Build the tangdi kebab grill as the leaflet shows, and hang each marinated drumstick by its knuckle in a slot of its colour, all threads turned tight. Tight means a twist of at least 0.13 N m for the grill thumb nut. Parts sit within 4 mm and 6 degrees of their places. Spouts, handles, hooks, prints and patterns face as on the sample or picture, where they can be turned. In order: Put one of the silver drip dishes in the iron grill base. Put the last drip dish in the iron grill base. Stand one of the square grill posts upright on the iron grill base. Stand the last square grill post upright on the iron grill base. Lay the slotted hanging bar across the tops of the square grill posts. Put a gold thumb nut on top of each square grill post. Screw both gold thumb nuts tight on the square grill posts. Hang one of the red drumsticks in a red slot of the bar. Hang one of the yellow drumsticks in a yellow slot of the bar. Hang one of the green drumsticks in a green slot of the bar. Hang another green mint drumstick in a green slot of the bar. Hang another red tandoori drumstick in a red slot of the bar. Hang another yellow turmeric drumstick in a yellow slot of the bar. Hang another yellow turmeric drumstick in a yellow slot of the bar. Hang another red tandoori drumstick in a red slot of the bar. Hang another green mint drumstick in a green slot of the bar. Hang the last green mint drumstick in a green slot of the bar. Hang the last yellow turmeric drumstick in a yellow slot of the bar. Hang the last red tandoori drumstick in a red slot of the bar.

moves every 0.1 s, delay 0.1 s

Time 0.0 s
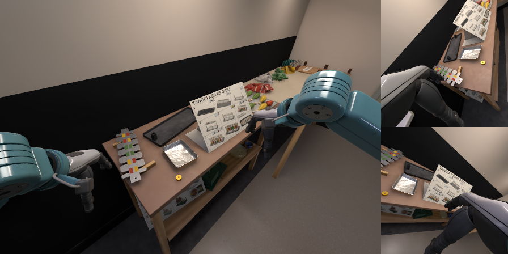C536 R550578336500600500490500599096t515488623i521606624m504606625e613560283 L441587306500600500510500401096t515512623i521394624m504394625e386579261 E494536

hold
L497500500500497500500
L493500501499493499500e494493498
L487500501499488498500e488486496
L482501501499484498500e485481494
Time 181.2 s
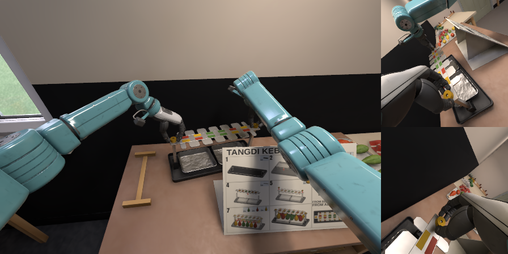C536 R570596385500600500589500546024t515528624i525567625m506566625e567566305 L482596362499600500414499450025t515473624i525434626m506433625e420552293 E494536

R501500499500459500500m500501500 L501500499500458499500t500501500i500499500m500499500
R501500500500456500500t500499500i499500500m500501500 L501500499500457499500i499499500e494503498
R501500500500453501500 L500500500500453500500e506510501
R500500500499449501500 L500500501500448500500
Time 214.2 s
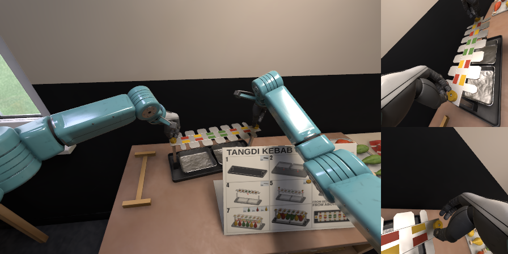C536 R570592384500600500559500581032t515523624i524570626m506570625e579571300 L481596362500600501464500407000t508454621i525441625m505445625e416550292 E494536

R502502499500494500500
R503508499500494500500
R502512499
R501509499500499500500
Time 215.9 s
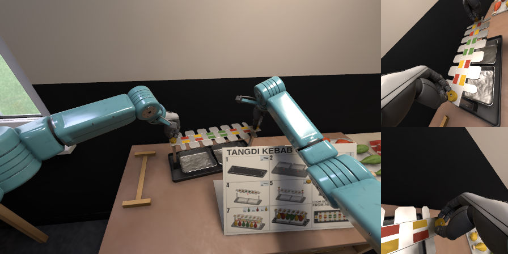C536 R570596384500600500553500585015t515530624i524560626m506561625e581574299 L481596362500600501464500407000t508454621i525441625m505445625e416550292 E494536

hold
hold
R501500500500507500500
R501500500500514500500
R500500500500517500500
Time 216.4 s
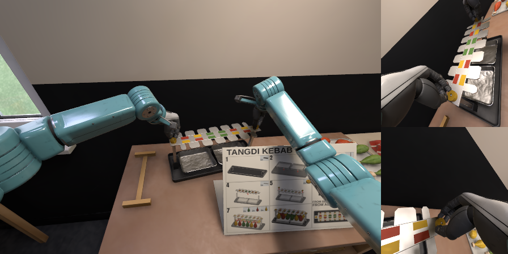C536 R570596384500600500561500579015t513530624i524559626m506562625e579573300 L481596362500600501464501407000t508453621i525441625m505444625e416550292 E494536

R501500499500518500500t504521493i498489496m500491496
R501500499500518499500t506523492i498488496m500489495
R501500499500518499500t507525491i497487495m500487494
R501500499500518500500t508525490
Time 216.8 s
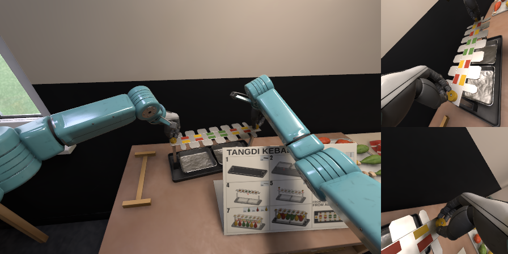C537 R570596384500600500579500561015t511531624i524558625m507563625e573570302 L481596362500600501464500407000t508454621i525441625m505444625e417550292 E494536

R501500499500517500500
R501500498500514500500t509525491
R502500498500509500500
R502499498499507500500
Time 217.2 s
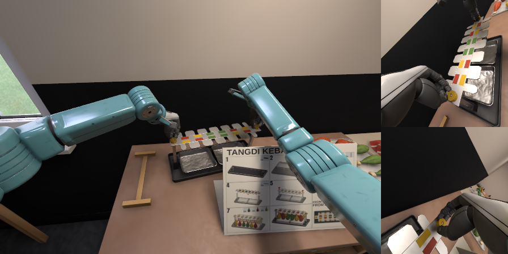C537 R570596384500600501589500545014t510531624i524557625m507564626e568567304 L481596362500600501464500407000t508454621i525441625m505444625e417550292 E494536

R502500498499507500500t511524491m498485493
R501500498500507500500
R502499497500506500500
R502500497499506500500
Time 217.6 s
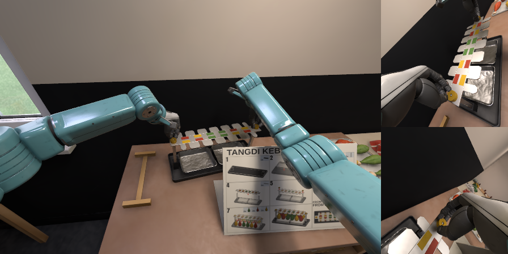C537 R570596384500600501592500538014t511532623i524557625m506564625e565565305 L481596362500600501464500407000t508454621i525441625m505444625e416550292 E494536

R500500499500499500500t512524491 L500499499500500500500
hold
L501500499t509484493
L501501498t508488495i497510497m500510495
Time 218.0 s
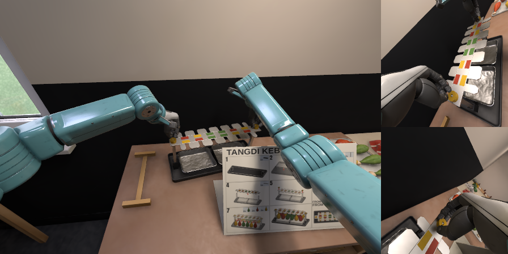C537 R570596385500600501592500540014t511532624i524556625m505564625e565565305 L481595363500600501463501407000t509453621i524445624m506444625e416550292 E494536

Rt512525491i498490496m500485493 Lt507493498i498506499m500508497
R501499499t509516495i498493498m500490496 L501498497t507495498i499504499m500506497
Rt502504499i500498499m500497499 L500489497t507503501i500498500m500500499
Rt500499500i500501500m500501500 L500479497t506516503i501490501m500491500
Rt500499500i500501500m500501500 L500475499t503523503i501484501m500486500
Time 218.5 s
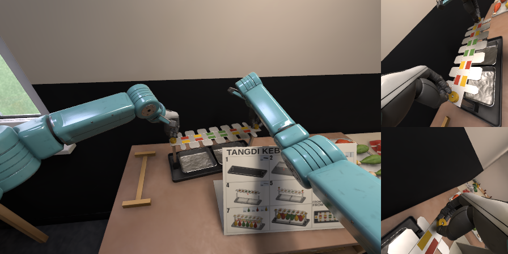C536 R570596385500600501592500540015t511530624i524557625m506564626e566565305 L482592362500600501463501407000t514455621i523445624m506444625e416548292 E494536

Rt501498500i499502500m500502500 L500479500i500487501m500487501
Rt501498500i499503500m500502500 L500488500
R500497499t501497500i499504500m499503500 L500496499
R500487499t502494500i500512499m500506499
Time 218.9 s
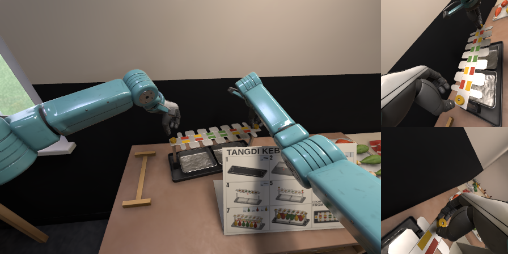C536 R570596385500600501592500539021t511528624i524560625m506567626e565565305 L481585362500600501464500407031t515476624i524430625m506430625e417545293 E494536

R500478500t502495500i500512499m500503499
R500475500t503497501i500509500m501501500
R500479500i500502501
R500488500
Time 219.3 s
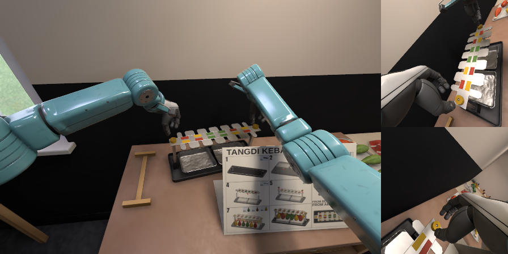C536 R570588384500600501592500539033t514523624i524572625m506571625e565560306 L481585362500600501464500407032t515477624i524430625m506430625e417545293 E494536

hold
hold
hold
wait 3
L488496495500498500500
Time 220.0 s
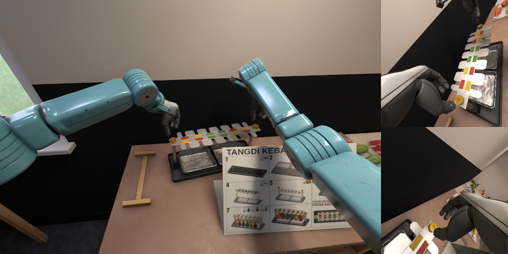C536 R570586384500600501592500539032t515523625i524571626m506570625e565560306 L481585362500600501464500407032t515477624i524430625m506430625e417545293 E494536

L475492490500496500500
L462487484500494500500
L455485480500493500500e460491481
L451483478500492500500e457490476
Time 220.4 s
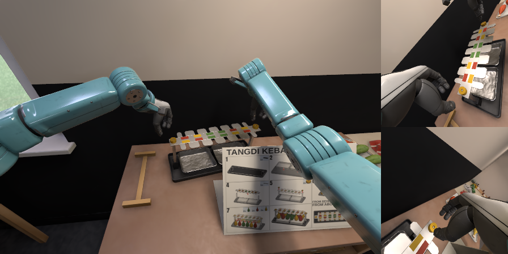C536 R570586384500600501592500539032t515523625i524571626m506570625e565560306 L470581357500600501470501405032t515477624i524430625m506430625e403543287 E494536

L450483477499492500500e460492474
L449483477499492500500e463493472
L449484478499492500500e466492470
L450484478499492500500
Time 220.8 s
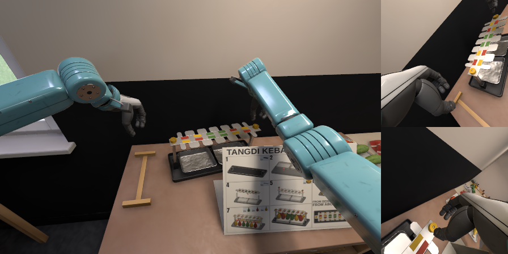C536 R570586384500600501592500539032t515523625i524571626m506570625e565559306 L449574348500600501481501402032t515477624i524430625m506430625e387540275 E494536

L450483478500492500500
L450483478500492500500
L449483478499492500500
L450483478499492500500
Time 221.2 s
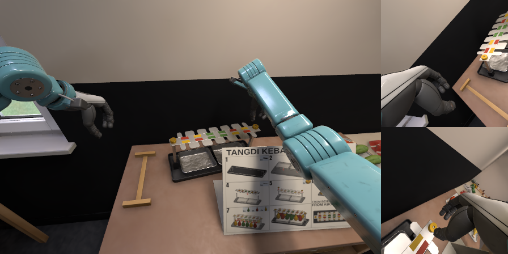C536 R570586385500600501592500539032t515523625i524571626m506570625e565560306 L428567339500600501493501400032t515477624i524430625m506430625e376539261 E494536

L450483478499492500500
L451484478500493501500
L453485479500493501500
L461487483499494500500
